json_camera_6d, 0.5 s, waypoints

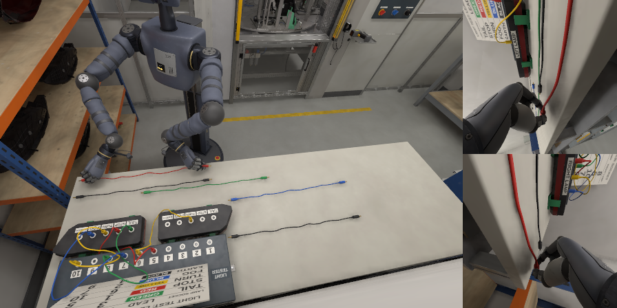R -677 118 970, -82 47 32, 20 76 -61, 0, tips 14 36 124, 17 58 126, 7 44 64, -10 42 57, -22 41 51. L -144 60 1055, 76 28 58, -18 -77 61, 0, tips 13 -36 124, 18 -58 126, 6 -45 63, -10 -41 57, -22 -41 51. Base. Camera 908, 6 -60 -79
{"right": {"position": [-0.677, 0.118, 0.970], "rotation": [0.535, 0.441, 0.720, 0.196, 0.764, -0.614], "gripper": 0.000, "thumb": [0.014, 0.036, 0.124], "index": [0.017, 0.058, 0.126], "middle": [0.007, 0.044, 0.064], "ring": [-0.010, 0.042, 0.057], "little": [-0.022, 0.041, 0.051]}, "left": {"position": [-0.144, 0.060, 1.055], "rotation": [-0.623, 0.574, 0.532, -0.184, -0.768, 0.613], "gripper": 0.000, "thumb": [0.013, -0.036, 0.124], "index": [0.018, -0.058, 0.126], "middle": [0.006, -0.045, 0.063], "ring": [-0.010, -0.041, 0.057], "little": [-0.022, -0.041, 0.051]}, "base": [0.000, 0.000, 0.000]}

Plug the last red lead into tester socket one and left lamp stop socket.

{"right": {"position": [-0.670, 0.075, 0.906], "rotation": [0.685, 0.479, 0.549, 0.071, 0.706, -0.705], "gripper": 0.000, "thumb": [0.016, 0.043, 0.122], "index": [0.017, 0.050, 0.123], "middle": [0.007, 0.045, 0.063], "ring": [-0.011, 0.043, 0.056], "little": [-0.021, 0.041, 0.051]}, "left": {"position": [-0.159, 0.017, 0.988], "rotation": [-0.740, 0.504, 0.445, -0.171, -0.781, 0.601], "gripper": 0.000, "thumb": [0.015, -0.044, 0.122], "index": [0.017, -0.049, 0.123], "middle": [0.006, -0.045, 0.063], "ring": [-0.011, -0.043, 0.056], "little": [-0.021, -0.041, 0.051]}, "base": [0.000, 0.000, 0.000]}
